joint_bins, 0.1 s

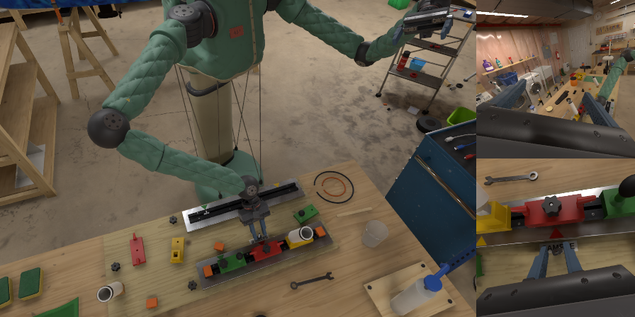R joints 83 64 -121 109 -147 50 92, 733 -454 39, 51 -15 -85, -28 -96 0, 30. L joints 57 29 -23 106 -83 60 -46, 812 68 681, 26 -96 -7, -88 -21 -42, 110. Torso joints 888. Base. Camera 1075 -865 1124, -48 43 -76, 67 74 -1

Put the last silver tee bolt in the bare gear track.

128 128 128 128 128 128 128 4 128 128 128 128 128 128 128 255 128 128 128 128
